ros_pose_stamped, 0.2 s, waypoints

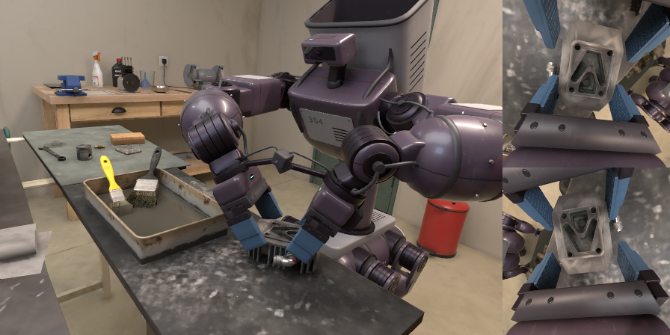R 740 250 50, -30 48 -82, 86 51 -1, 94. L 701 315 48, 21 -37 -90, -87 -50 0, 82. Camera 1103 620 326, -63 -71 -31, -76 64 7
right_pose: {position: {x: 0.7403, y: 0.2499, z: 0.0496}, orientation: {x: -0.475, y: -0.828, z: -0.143, w: 0.261}}
right_gripper: {position: 0.0940}
left_pose: {position: {x: 0.7010, y: 0.3151, z: 0.0479}, orientation: {x: 0.845, y: -0.487, z: 0.191, w: 0.111}}
left_gripper: {position: 0.0819}

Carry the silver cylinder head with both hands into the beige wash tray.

right_pose: {position: {x: 0.7380, y: 0.2542, z: 0.0394}, orientation: {x: -0.476, y: -0.827, z: -0.145, w: 0.263}}
left_pose: {position: {x: 0.7004, y: 0.3152, z: 0.0449}, orientation: {x: 0.846, y: -0.486, z: 0.186, w: 0.115}}
left_gripper: {position: 0.0711}
